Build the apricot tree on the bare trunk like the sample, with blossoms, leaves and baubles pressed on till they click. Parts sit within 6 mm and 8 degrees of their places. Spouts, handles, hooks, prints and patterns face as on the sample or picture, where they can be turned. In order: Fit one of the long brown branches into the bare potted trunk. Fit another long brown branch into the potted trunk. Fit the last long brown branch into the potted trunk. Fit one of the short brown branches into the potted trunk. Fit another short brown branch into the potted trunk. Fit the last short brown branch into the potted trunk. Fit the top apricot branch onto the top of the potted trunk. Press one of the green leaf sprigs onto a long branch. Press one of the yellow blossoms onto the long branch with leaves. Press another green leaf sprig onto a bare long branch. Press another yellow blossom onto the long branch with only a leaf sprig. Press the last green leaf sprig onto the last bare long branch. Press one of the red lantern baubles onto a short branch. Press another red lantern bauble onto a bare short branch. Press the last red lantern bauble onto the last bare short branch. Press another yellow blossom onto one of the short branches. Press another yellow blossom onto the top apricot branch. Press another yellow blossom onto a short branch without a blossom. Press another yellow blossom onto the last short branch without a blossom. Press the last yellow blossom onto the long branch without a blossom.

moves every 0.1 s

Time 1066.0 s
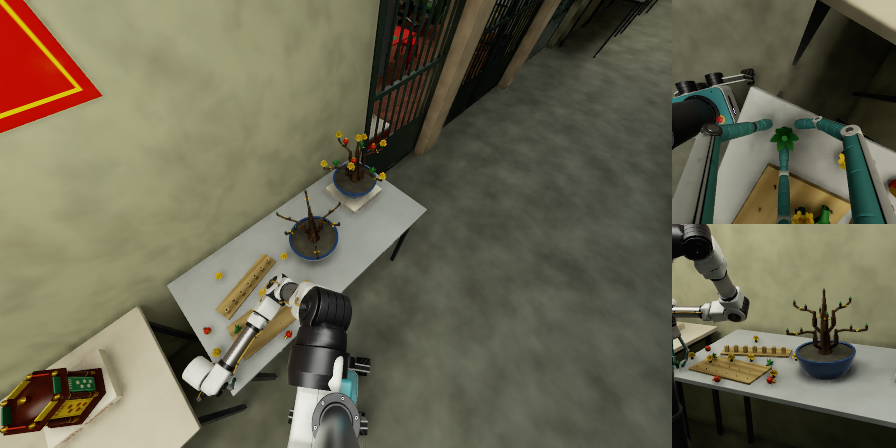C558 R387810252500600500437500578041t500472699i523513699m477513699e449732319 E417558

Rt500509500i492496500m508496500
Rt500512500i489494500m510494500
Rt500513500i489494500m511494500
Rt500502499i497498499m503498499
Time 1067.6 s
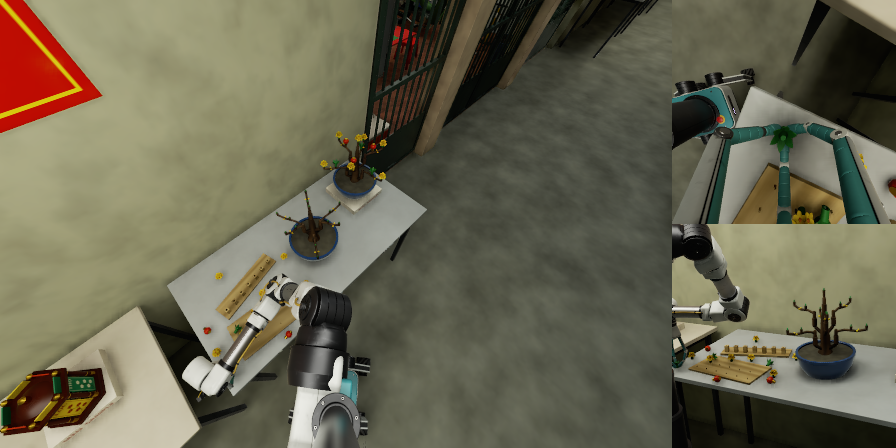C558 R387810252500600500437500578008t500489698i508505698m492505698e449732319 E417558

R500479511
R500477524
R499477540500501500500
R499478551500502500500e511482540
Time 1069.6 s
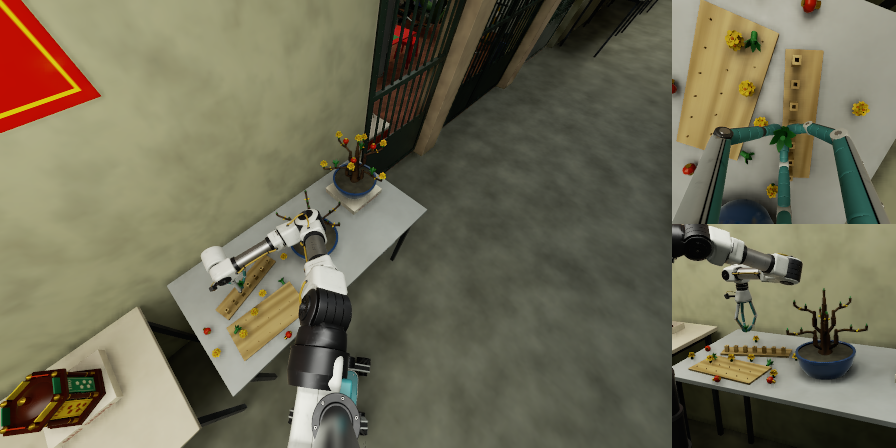C558 R390778339500600500449500586007t500489698i508505698m492505698e478692368 E417558

R523476556500503500500
R525475555501504500500
R528475554
R530475552500503500500
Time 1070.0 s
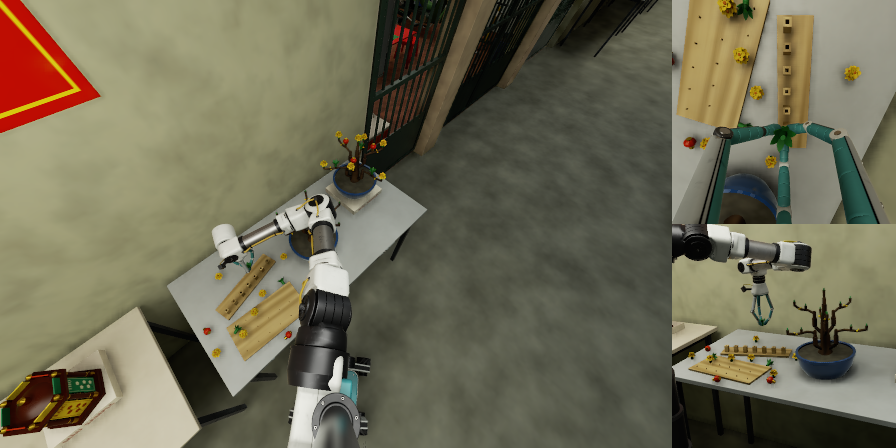C558 R398770358500600500452500588007t500489698i508504698m492505698e488678374 E417558

R533474552500503500500
R535474551500504500500
R536473550500504500500
R537474548500504500500
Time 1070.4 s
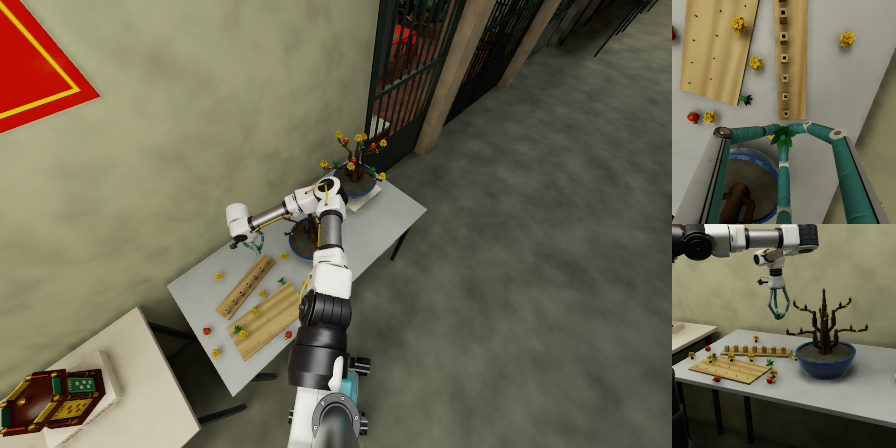C558 R410761378500600500456500590007t500489698i508504698m492505698e498658376 E417558

R538474547e521451497
R539475547500503499500
R539475547
R539476547501503500500
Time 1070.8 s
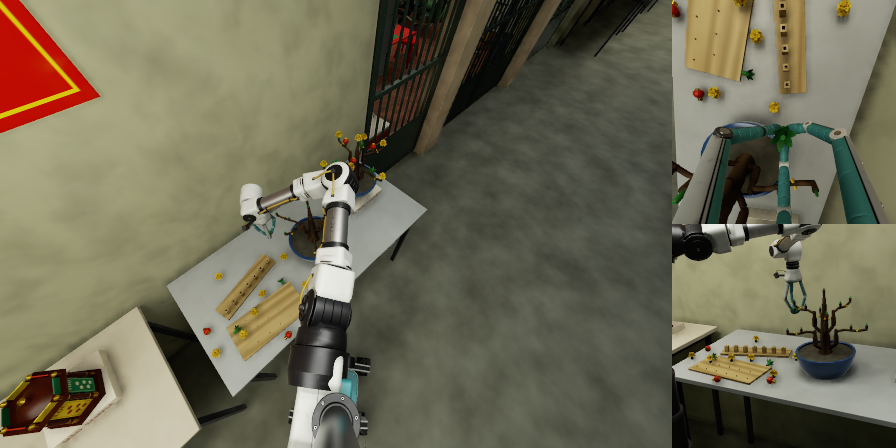C558 R422753394500600500459500591007t500489698i508504698m492505698e504642375 E417558

R539476547501503500500
R539478546
R537482543500502500500
R532488538
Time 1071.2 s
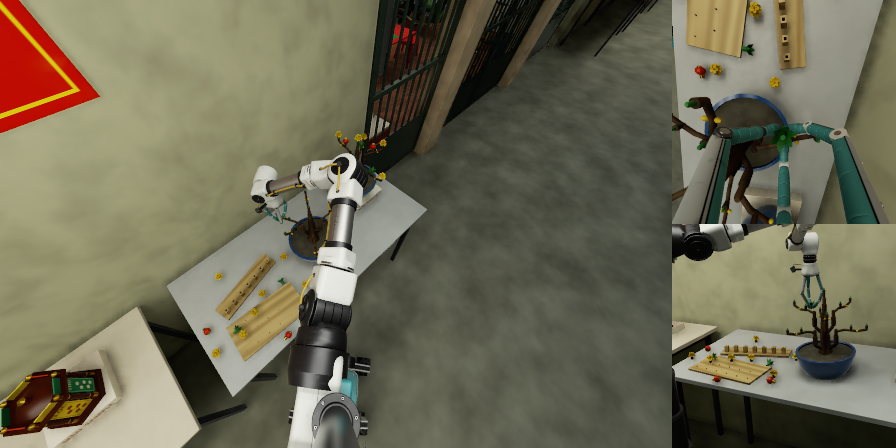C558 R435746410500600500462500592007t500489698i508504698m492505698e509632372 E417558

R524496528
R515503517501501499500
R508505507
hold
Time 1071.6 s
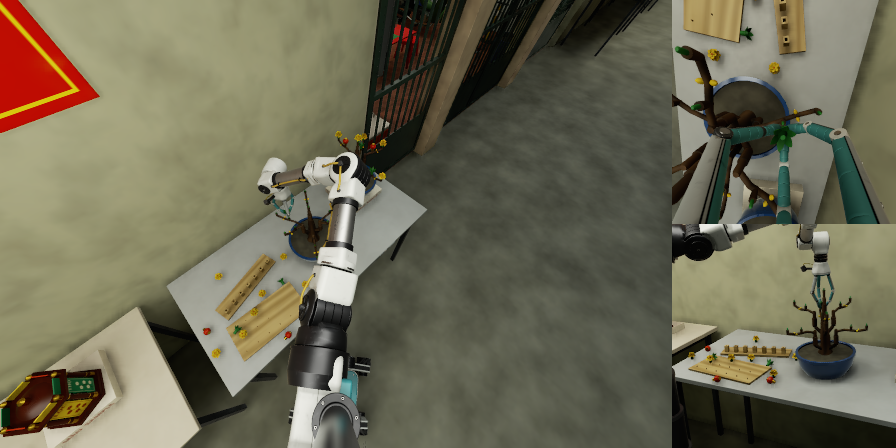C559 R441746418500600500463500593007t500489698i508504698m492505698e510631372 E417558

hold
hold
hold
hold
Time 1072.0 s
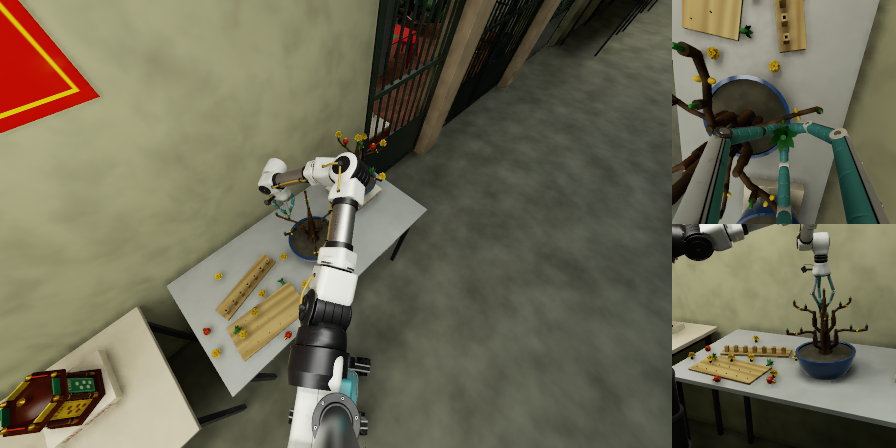C559 R441747418501600501463500593008t500488698i509505698m492505698e510631372 E417558

hold
hold
R500498498500500501500
Ri486491493m512490494
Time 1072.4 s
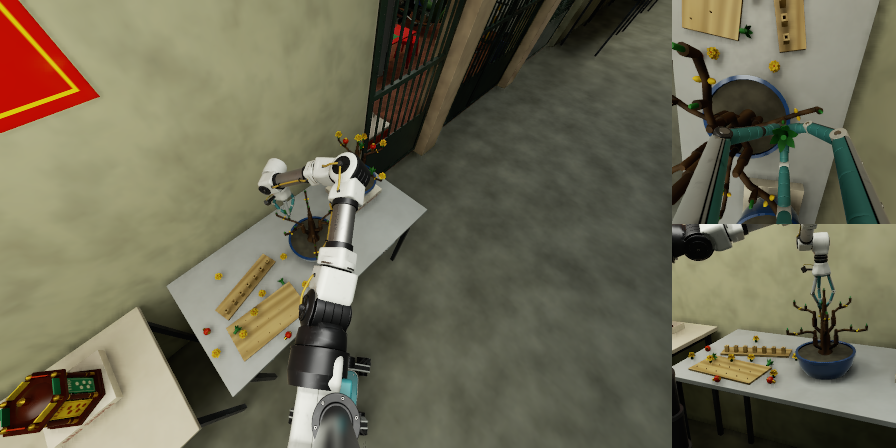C559 R441747418500600501463500593008t500488698i509505699m492505698e510631372 E417558

hold
R501498498
hold
hold
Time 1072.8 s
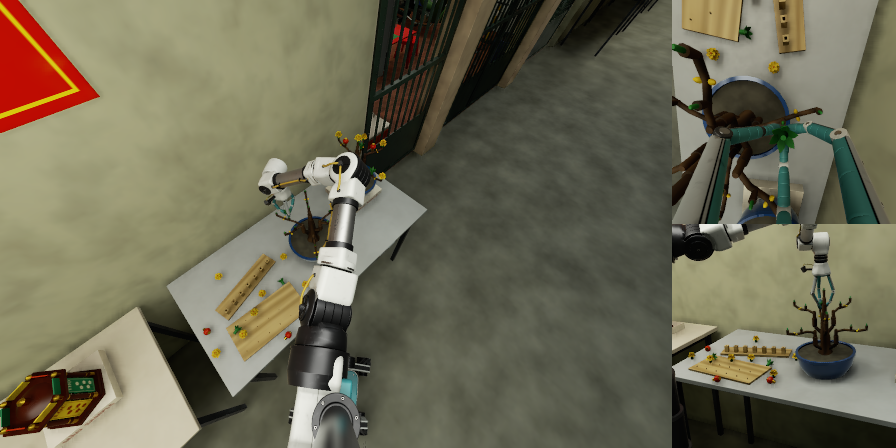C559 R441747418500600500463500593008t500488698i509505698m491505698e510631371 E417558

R501502498
R500506498499500500500
R500510497
R500510498
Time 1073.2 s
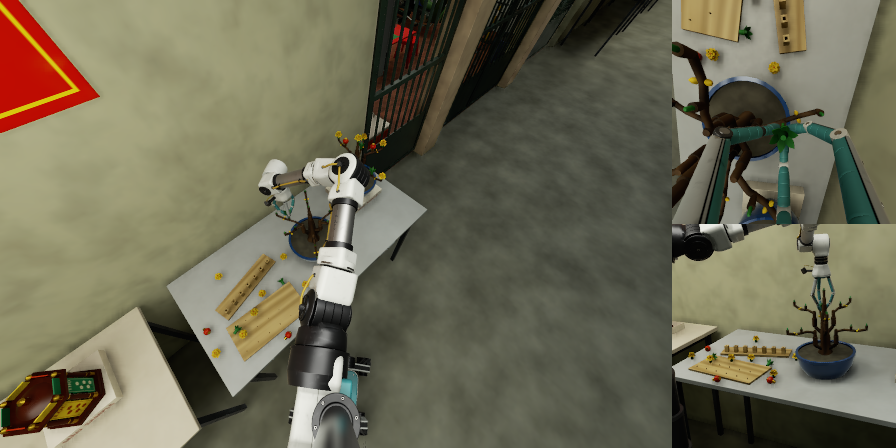C559 R441749418500600499463500593008t500488698i509505698m491505698e510632372 E417558

R501509498
R501507498
R501505498
R501505498
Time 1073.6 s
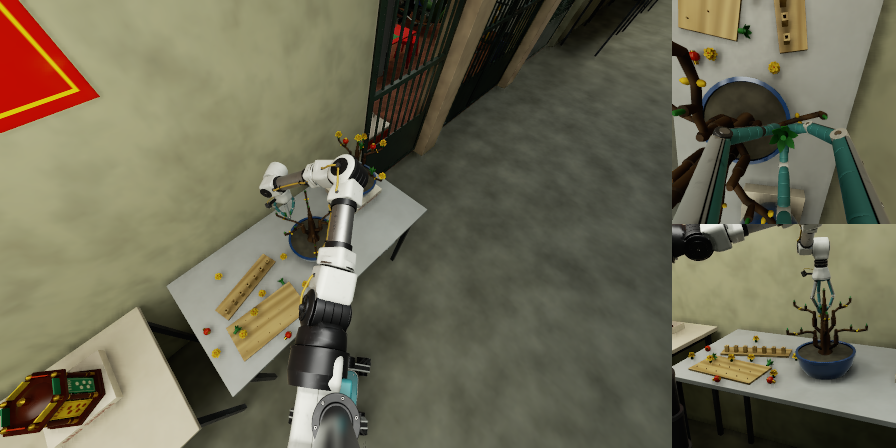C559 R441752418500600499463501593008t500488698i509505698m491505698e509633372 E417558

R501505499
R501505499
hold
hold
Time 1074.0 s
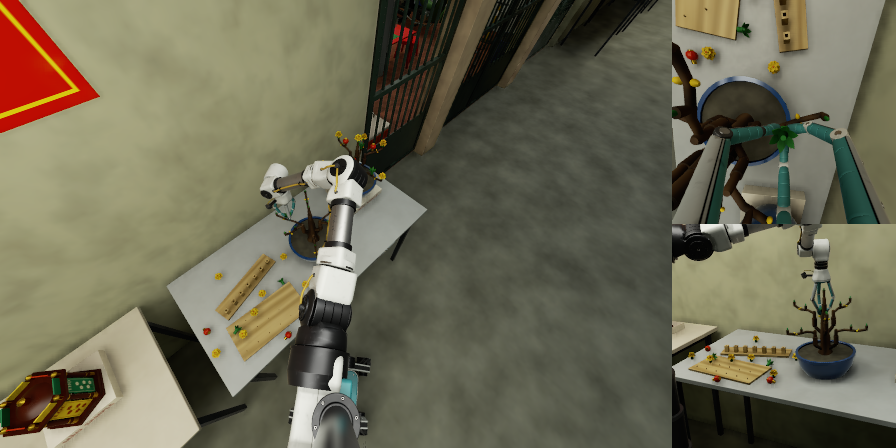C559 R441754418500600499463501593008t500488698i509505698m491505698e509634373 E417558

R501499498
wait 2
R501502499t500517493i481487490m519486490
R500506499t500518493i479486489m521485489
R500510499t500519493
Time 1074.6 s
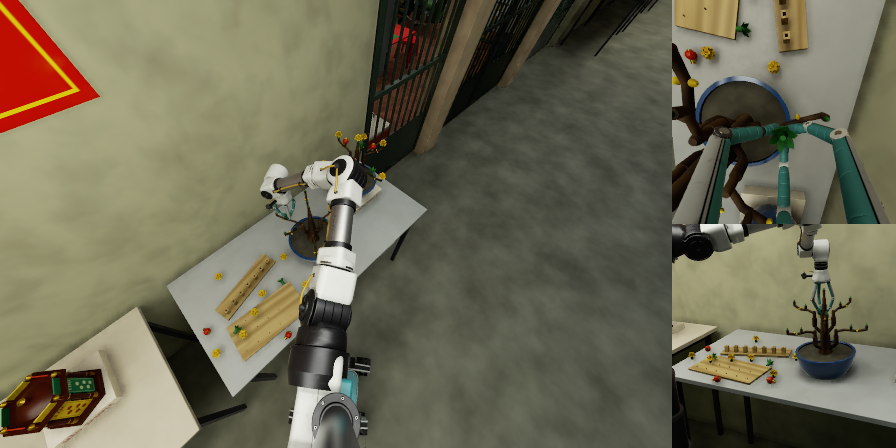C559 R441755418500600500463500593008t500488698i508505698m492505698e508635373 E417558

R500511498
R501510498
hold
hold
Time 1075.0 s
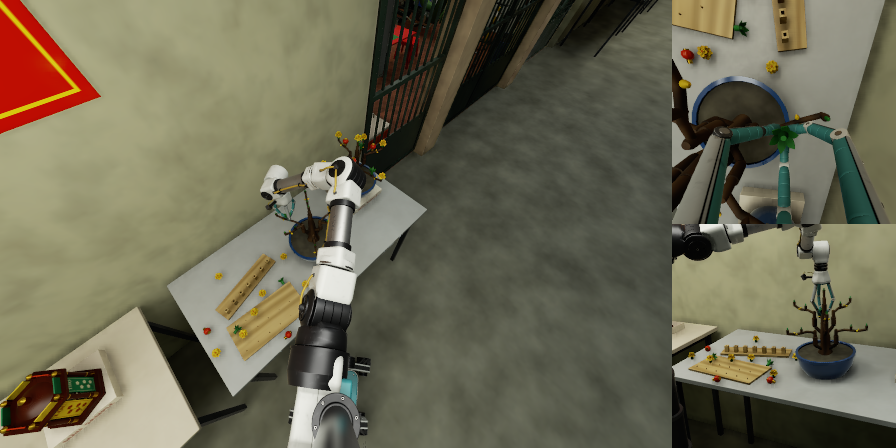C558 R440756419499600500463500593007t500488698i508505698m492505697e508636374 E417558

R502507498
Ri480484490m519485490
hold
R502503498
R503497497
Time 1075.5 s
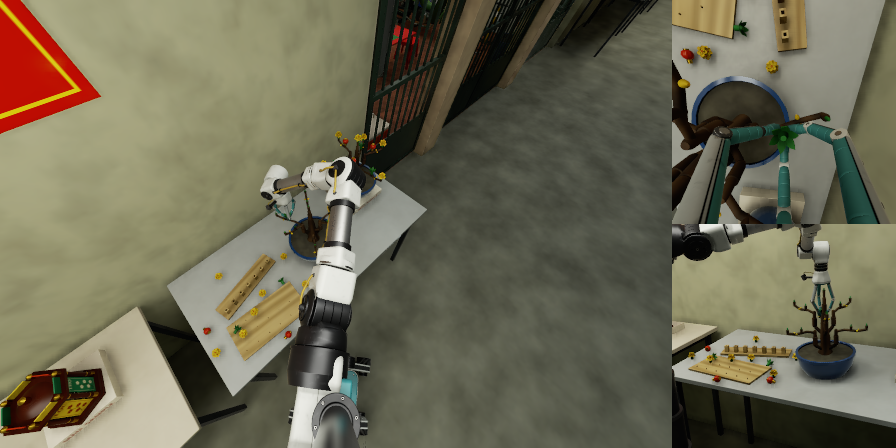C558 R440756420499600500463500593007t500488698i508505698m493505697e507637375 E417558

R503493497
R503493497
R503494498
hold
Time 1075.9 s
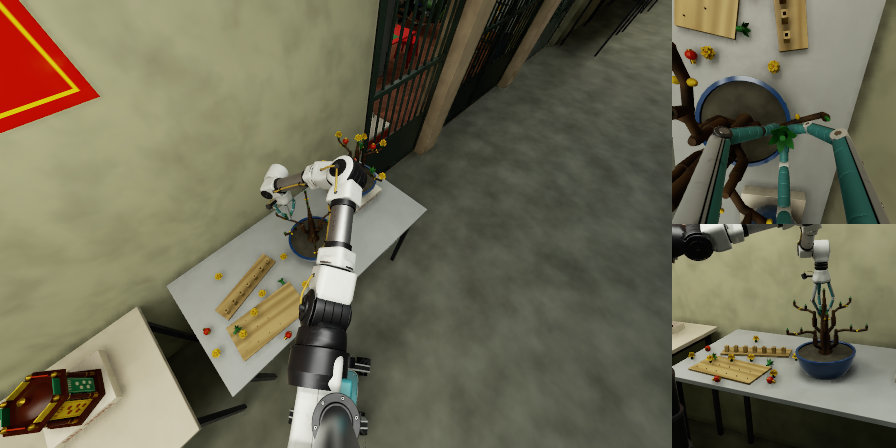C559 R441754418500600499463501593007t500488698i508505698m493504697e508635373 E417558

Ri481484490
hold
hold
R501496498
R502495498i481483490m518485491
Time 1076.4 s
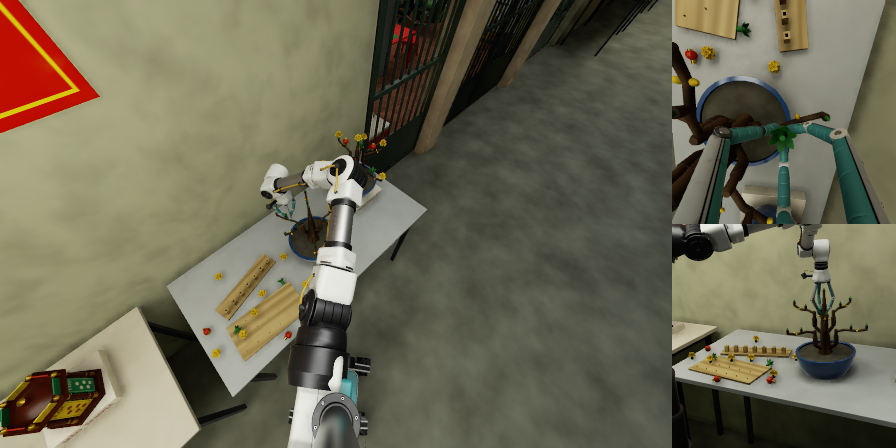C559 R441754418500600499463501593007t500488698i508504698m493504697e509634373 E417558

R502495498
R502496498
hold
hold
R499503498
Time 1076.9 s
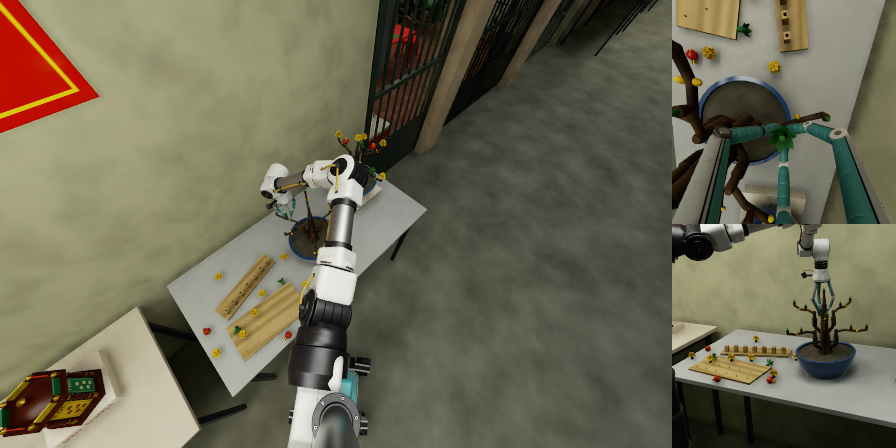C559 R441754418500600499463500593008t500487699i508504698m492504698e509634372 E417558

R498508499
R498506499
R500501499t500515494i486487493m514488493
R501497498t500505498i495496498m505496498
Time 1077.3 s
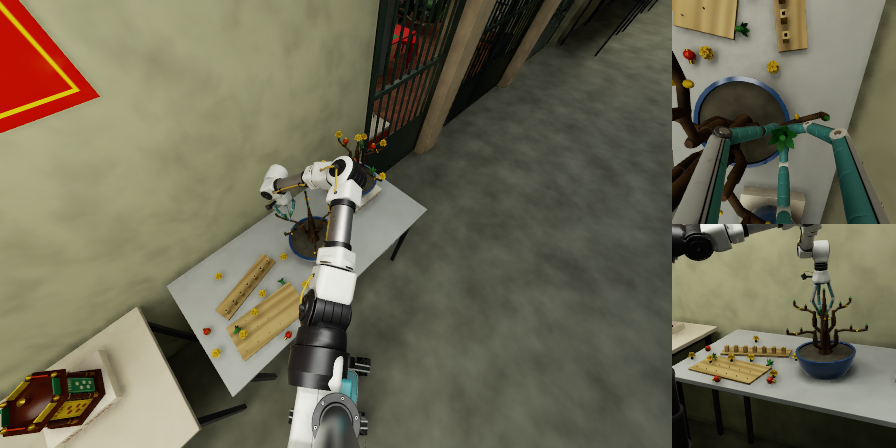C559 R441755418500600499463500593008t500487698i508504698m492504698e508635373 E417558

Rt500499500i501500500m499500500
Rt500499500i501501500m499501500
Rt500499500i501501500m498501500
R501499499t500498500i502501500m498501500
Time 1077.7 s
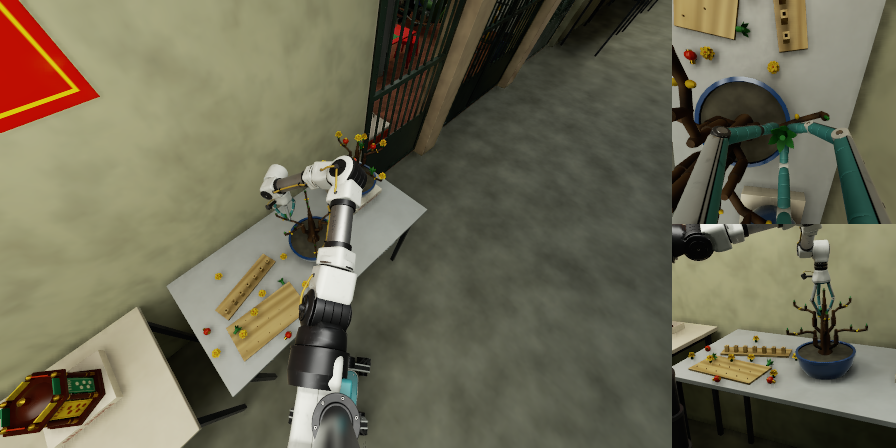C559 R441755418500600499463501593013t500485699i510506698m490506698e508635373 E417558

Rt500494500i506503500m494503500
Rt500488501i512507501m488507501
Rt500488501i513508501m487508501
Rm490506501
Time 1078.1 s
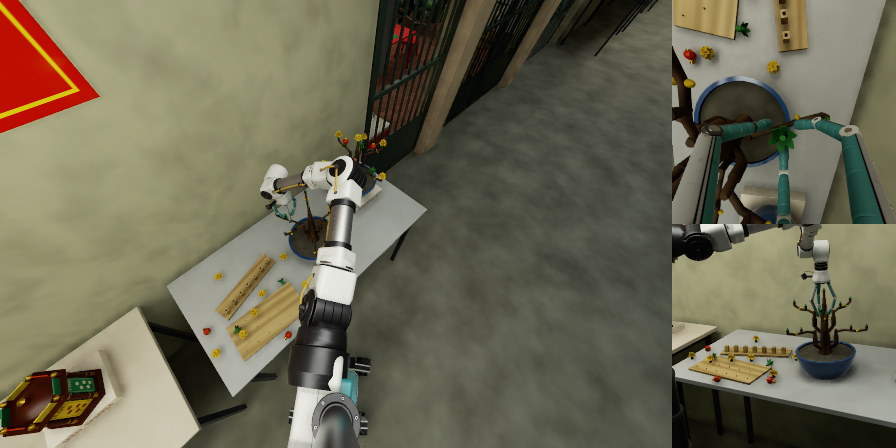C559 R441755418500600499463501593040t500472700i522513699m478513699e508635373 E417558

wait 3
Ri501501500
hold
hold
R501490498
R501481497t500499500i501500500m499501500
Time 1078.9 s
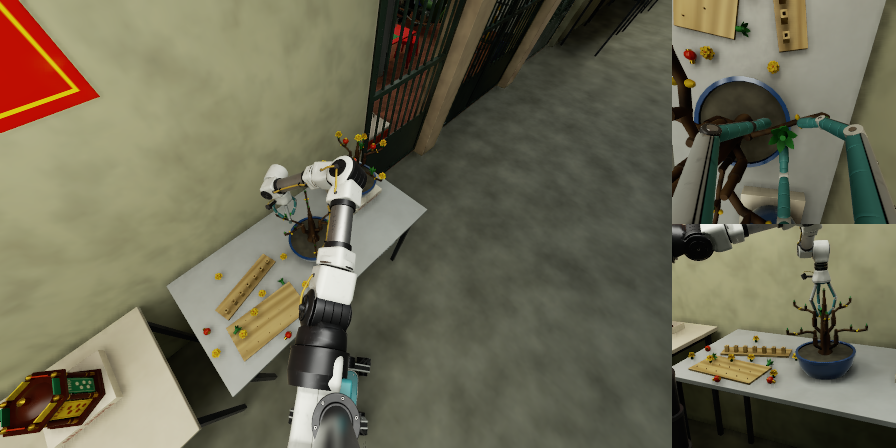C559 R441755418500600499463501593045t500471700i525515699m475514699e508635373 E417558

R498469491501498500500
R495462481500494500500t500499500
R489457466500488500500
R484456453500482500500
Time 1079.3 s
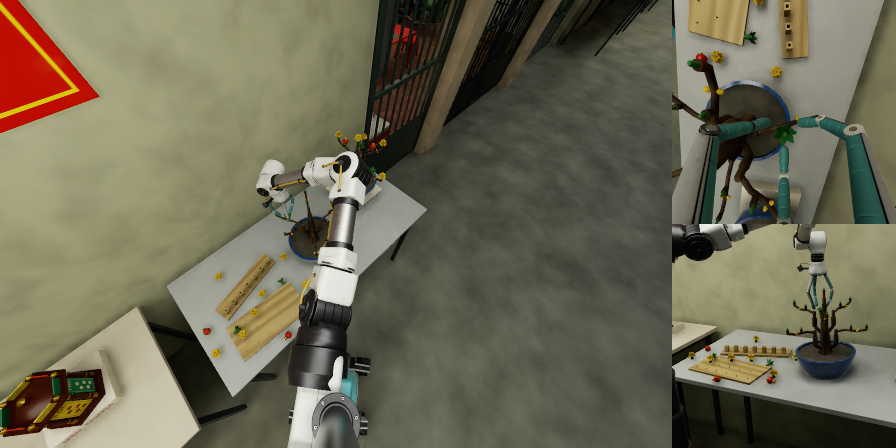C559 R439744413500600500458500591047t500470700i526515699m474515699e511629371 E417558

R480457442500476500500
R478460436500472500500
R476470432500469500500
R475482429499468500500
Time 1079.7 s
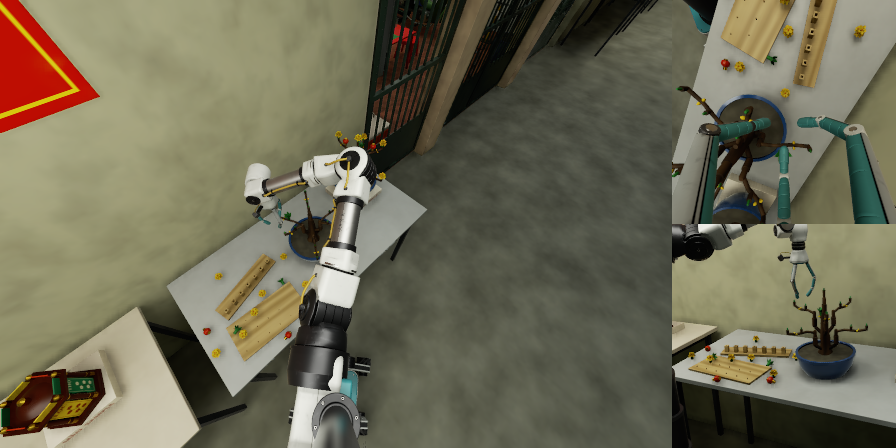C559 R431731393500600501432499574047t500470700i526515699m474515699e514623368 E417558

R474496428499466500500
R474508429499465500500
R475519430499463500500
R476527431500462500500
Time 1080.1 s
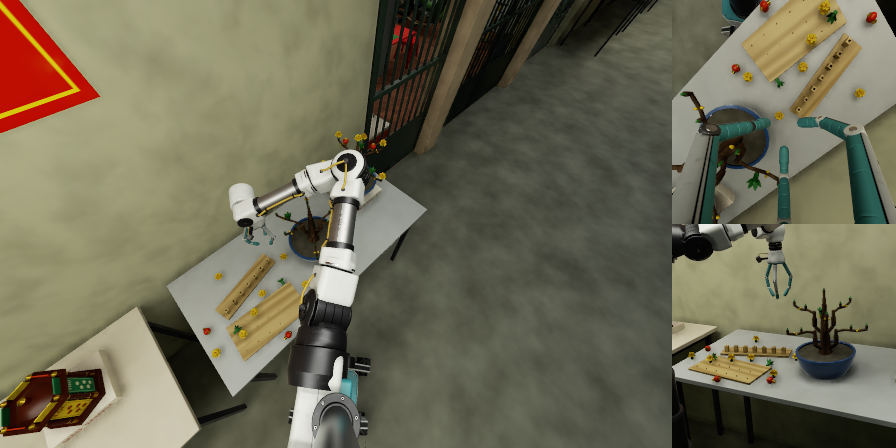C558 R422732370500600500409500541047t500470700i526515699m474515699e510629372 E417558

R477534433500461500500
R477539435500461500500
R478542437499461500500
R478544438499461500500
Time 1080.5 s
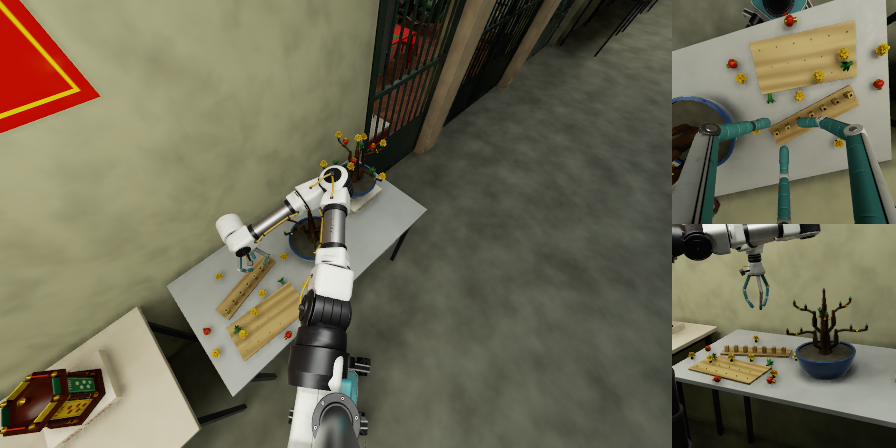C558 R415744348501600500400501496047t500470700i526515699m474515699e499652377 E417558

R478544439500461500500e465588494
R479544439500462501500e465584486
R479545440500463501500e464576480
R479546440500464501500e465570475
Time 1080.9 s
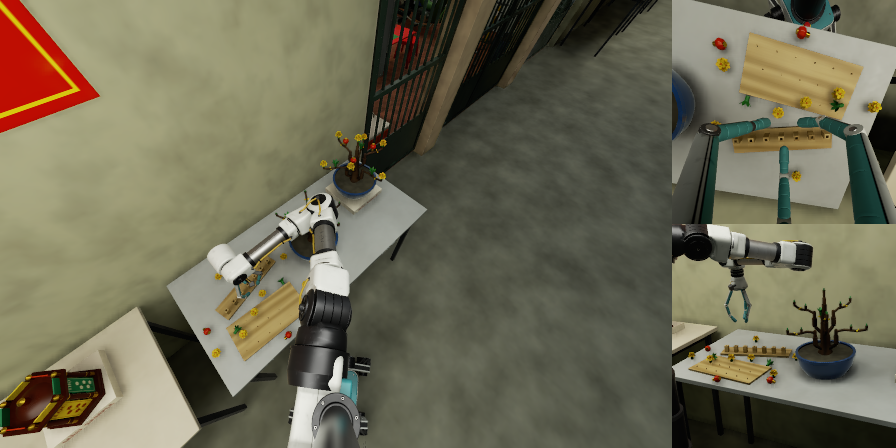C558 R407760328500600500412500453047t500470700i526515699m474515699e487682373 E417558

R479547440500465500500
R479548441500467500500
R480548442500469500500
R481548444501471501500
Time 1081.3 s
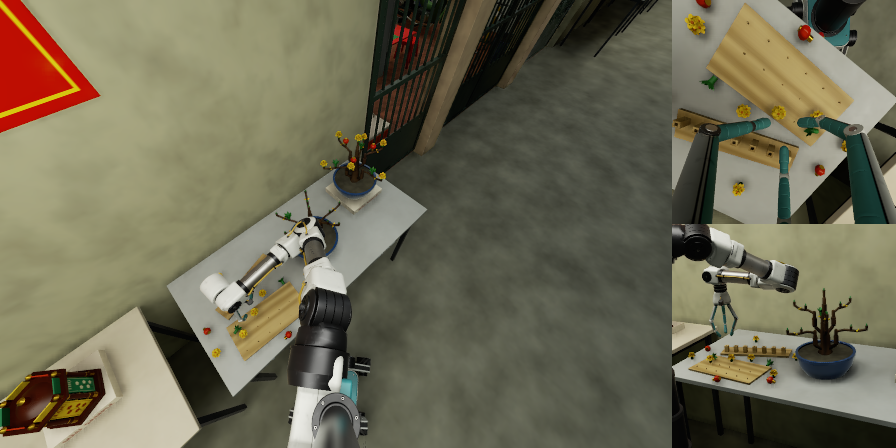C558 R400776309501600500437501423047t500470700i526515699m474515699e474703362 E417558

R483544449500475501500
R485539455500479501500
R489530466500485501500
R492522475500490501500
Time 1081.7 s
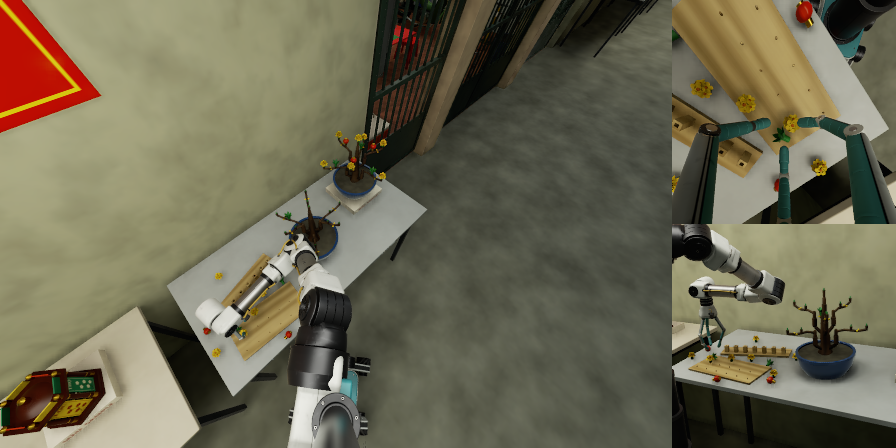C558 R395790294501600500459501409047t500470700i526515699m474515699e465715351 E417558

R496513485
hold
hold
hold
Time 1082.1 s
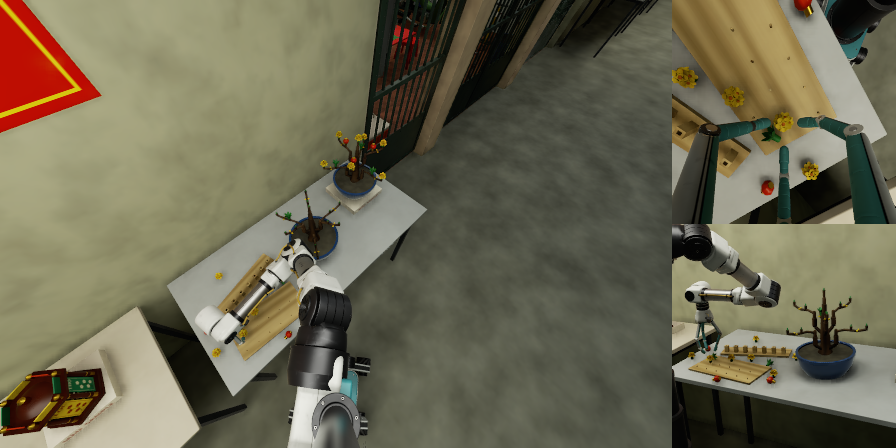C558 R393794291500600500463500407047t500470700i526515699m474515699e463717349 E417558

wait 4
R501499500
hold
hold
hold
R502505500500499500500
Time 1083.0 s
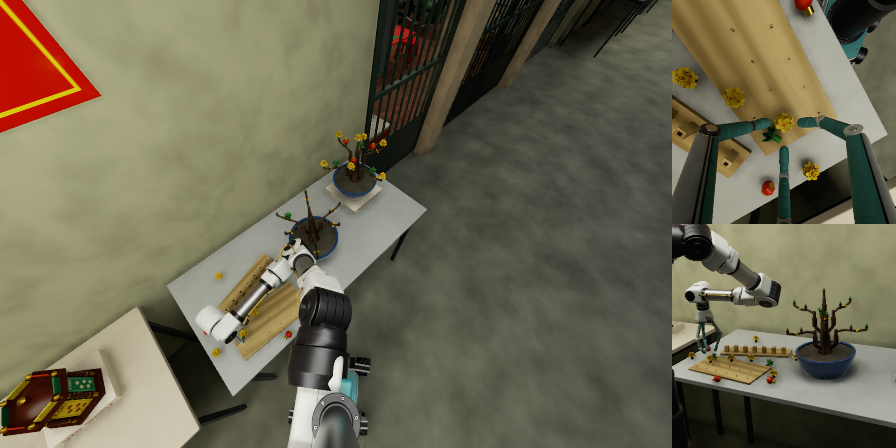C558 R393794291500600500463500407047t500470700i526515699m474515699e464717349 E417558

R502512500
R502518500
R501520500
R501519499
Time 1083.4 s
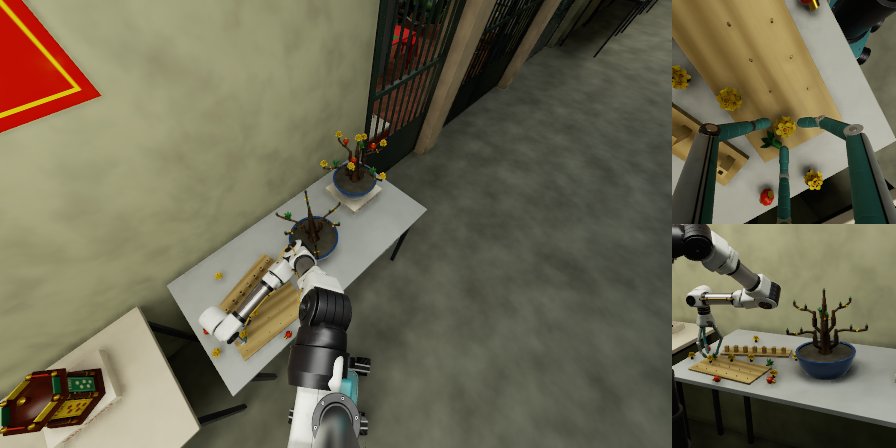C558 R394800292500600500464500407047t500470700i526515699m474515699e464718348 E417558

R501517499t500502500i498499500m501499500
R501512498t500505499i495497499m505497499
R501508499t500501500i499499500m501499500
hold
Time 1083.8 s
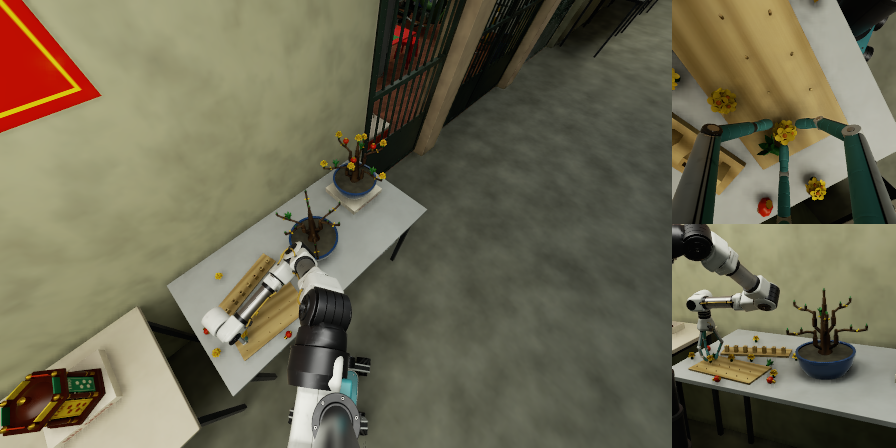C558 R394804291500600500464500407041t500473699i523513699m477513699e465720347 E417558

hold
hold
Rt500503500i498499501m502499501
Rt500505500i496498501m504498501
Rt500505500i496498500m504498500
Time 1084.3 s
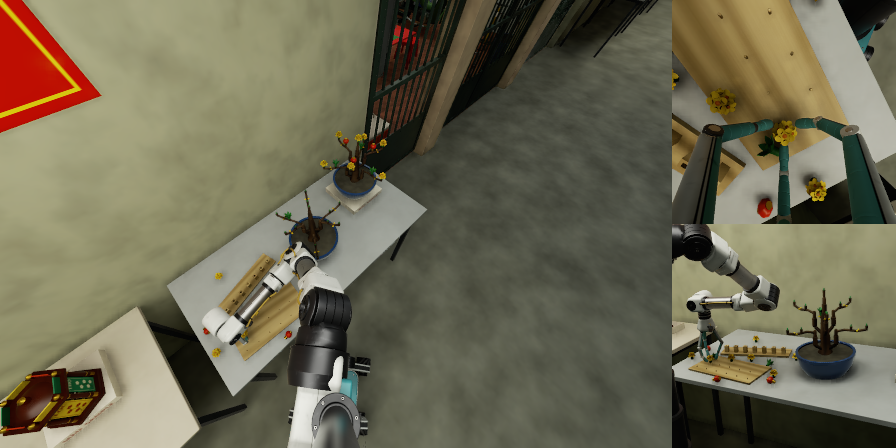C558 R394805291500600500464500407038t500475700i522512700m478513700e465720347 E417558

Rt500502499
Rt500506498i492496497m508495497
Rt500511496i485492495m514492495
Rt500514496i482490494m518490494
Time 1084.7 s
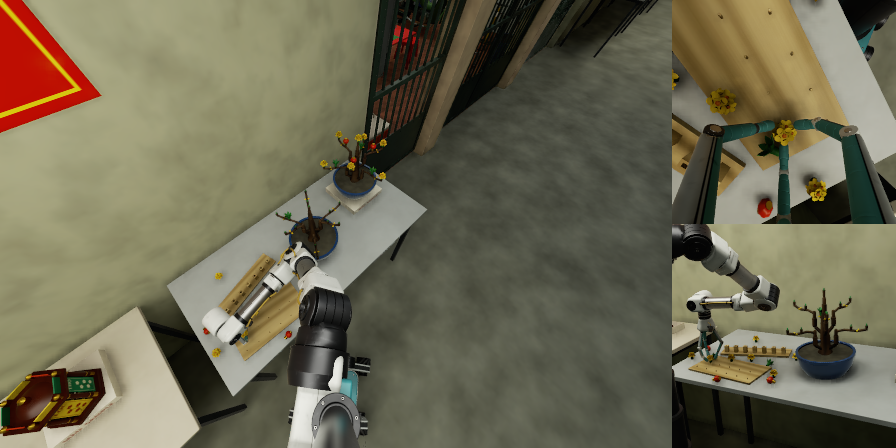C558 R394805291500600500464500407034t500477699i520512699m480512699e465720347 E417558

hold
hold
R500492499
R501484501
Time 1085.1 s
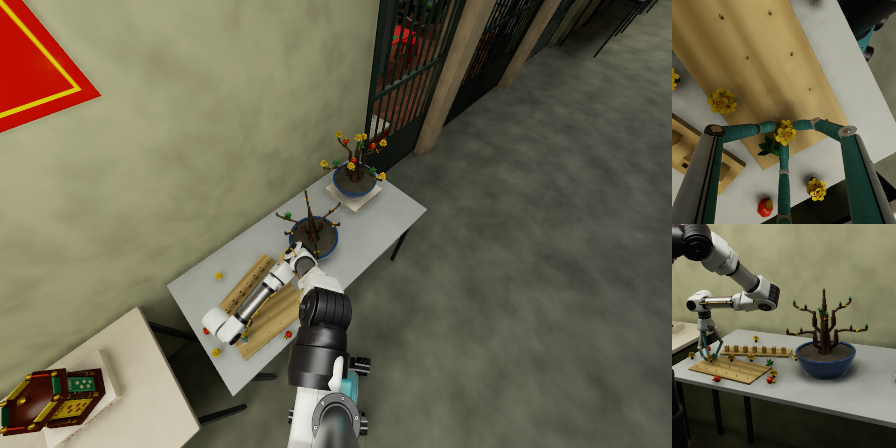C558 R394804292500600500464500407031t500479698i519511699m481511699e465720347 E417558

R503477511
R506475523
R510473539500499500500
R512472549
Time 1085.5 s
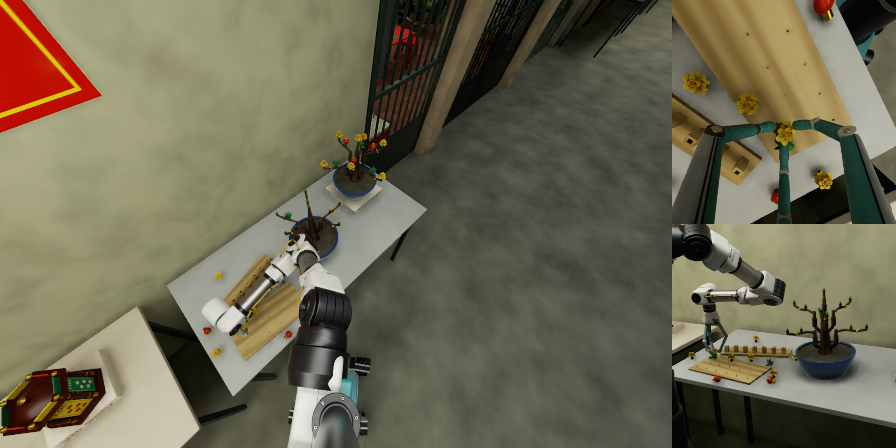C558 R396795300500600500464500407030t500480698i519510699m481511699e468714353 E417558

R514470557
R514470559500499500500
R514470561
R514470560
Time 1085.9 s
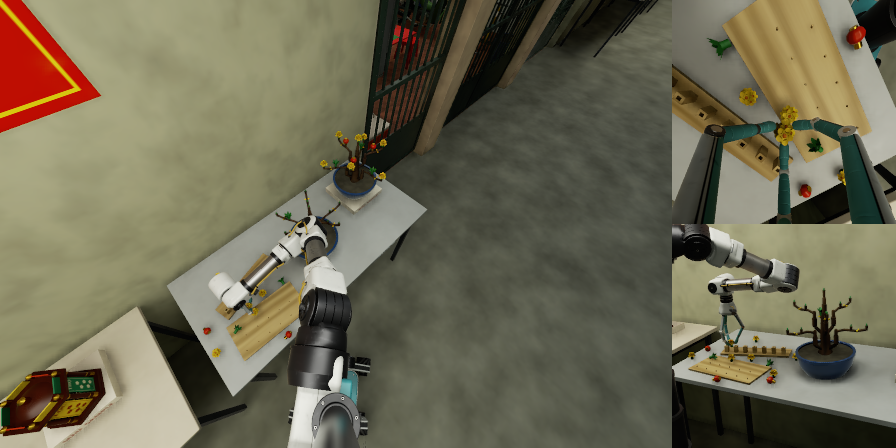C558 R400786320500600500465500406030t500480698i519510699m481511699e477700365 E417558

R514470560501499499500
R514470559i484493495m517490495
R514471560500498500500
R514471561500498500500
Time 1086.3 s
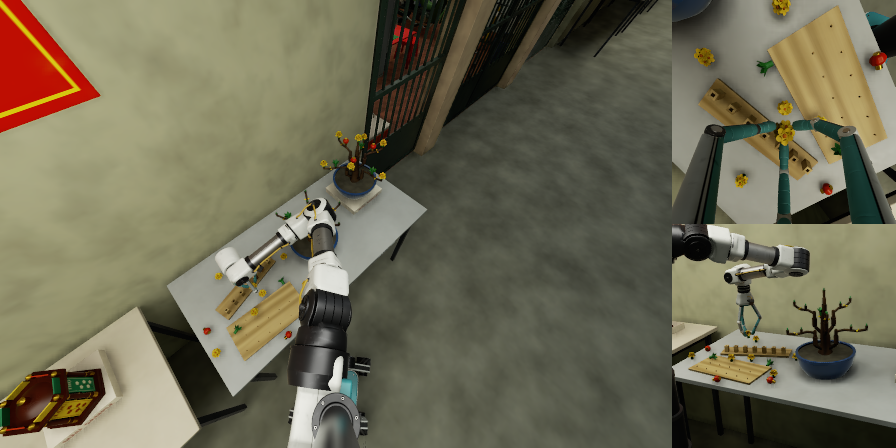C558 R404777341500600500467500406030t500480698i518510699m480511699e486684372 E417558

R514471561
R514470560
R514470561500499500500
R515470561
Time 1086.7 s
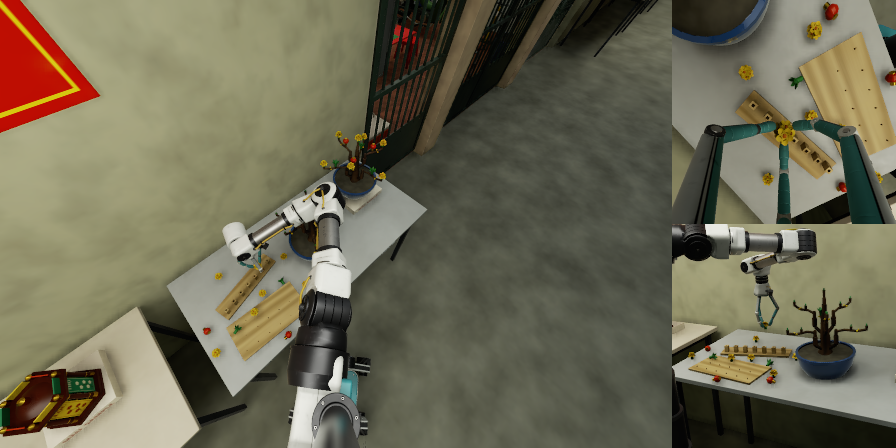C558 R409767362500600500468500405030t500480698i518510699m480511699e494667376 E417558

R515471561501498500500
R514471560
R514472560t500510498m518490494
R514471560500499500500
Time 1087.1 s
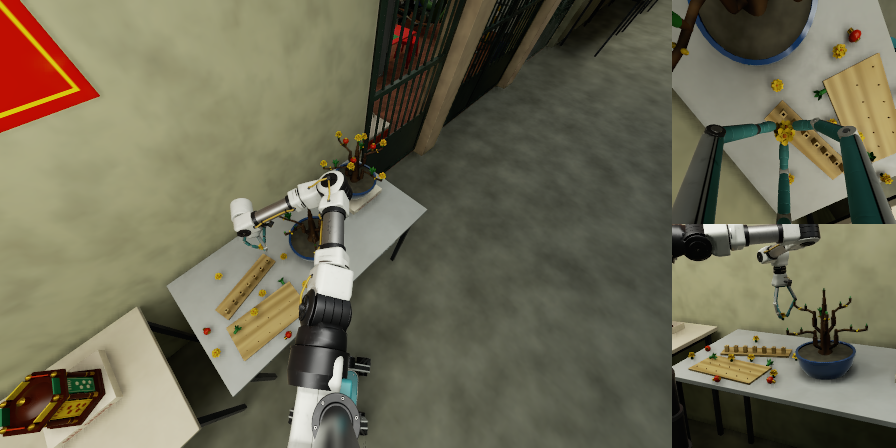C558 R413758382500600500470500405030t500480698i518510699m481511699e499654377 E417558

R515471560500499500500
R515471561
R515471560501499500500t500509497i485493495m516491494
R514472559501499500500
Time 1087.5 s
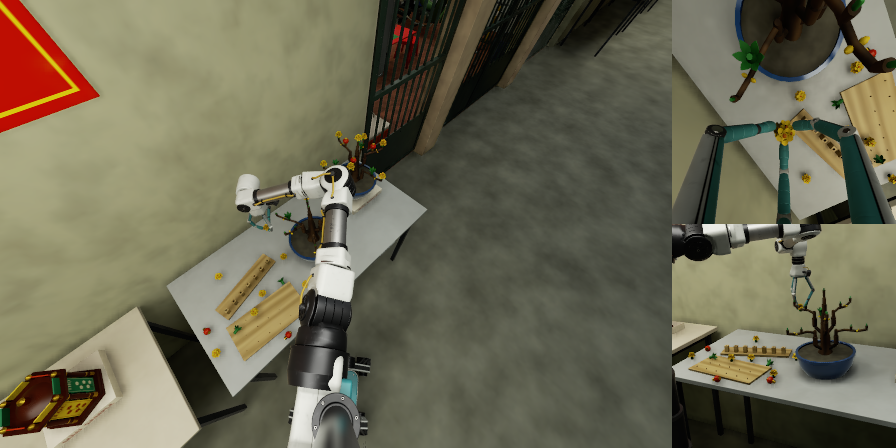C558 R418749403500600500471500404030t500480698i518510699m481511699e502648376 E417558

R513474554t500508498i486494496m515491495
R512477547t500509498i485494495m517490494
R509482536t500508498i487495496m515492495
R507486526501499500500t500506499i490496497m512494496
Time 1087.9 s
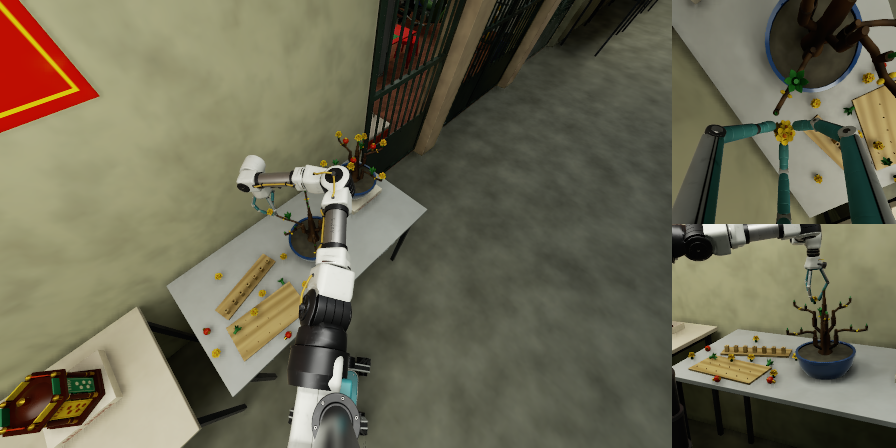C559 R421742419500600500471500404030t500479698i518511699m480511699e502648376 E417558

R505491514
hold
hold
hold
Rt500506498i491496497
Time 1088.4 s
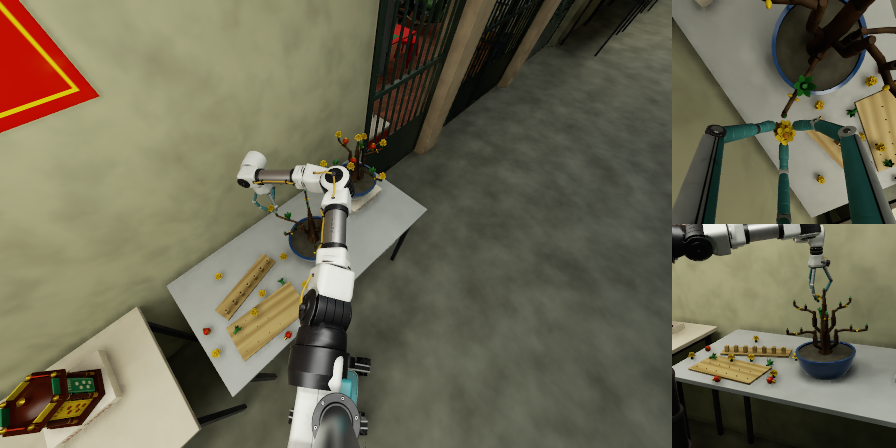C559 R422740422500600501472501404031t500479699i518511699m480511699e502648376 E417558

Rm511494496
Rt500505499
Rt500506498m512494496
R501498498i490495497
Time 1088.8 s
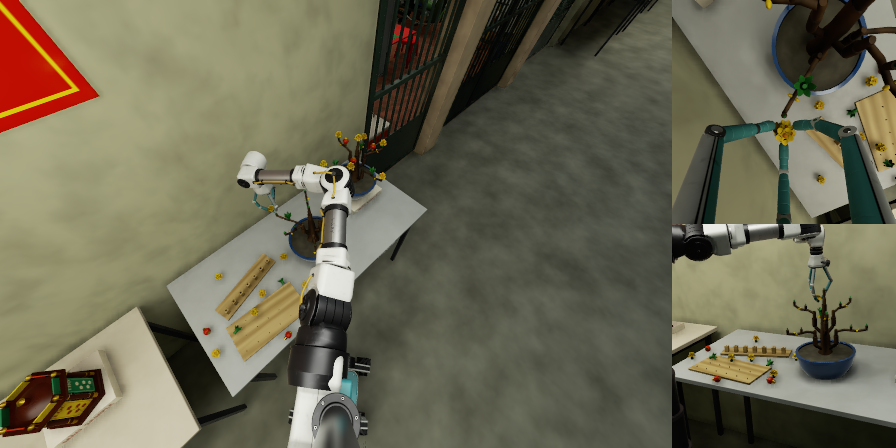C559 R422741421500600501472501404031t500478699i519511699m481511699e502648376 E417558

Rt500507498
hold
R501498498
hold
R501498498499500500500
hold
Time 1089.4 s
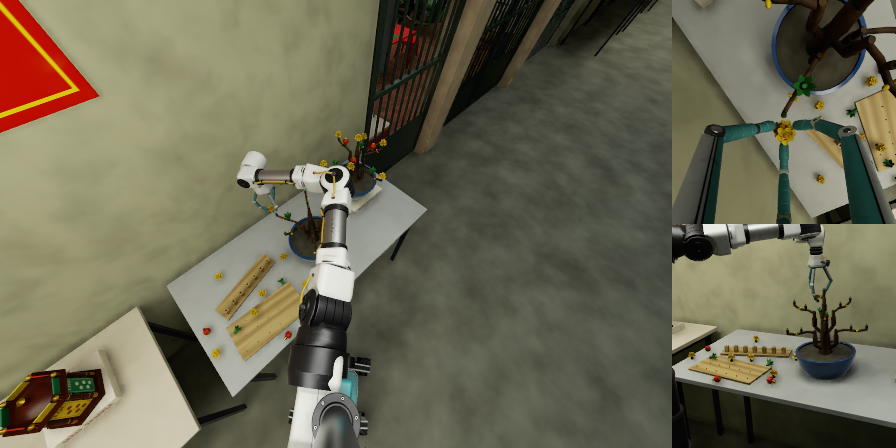C559 R422740421500600501472501404031t500479698i519511699m481511699e502648376 E417558

R503500499
R507505501
R510508502
R510510502
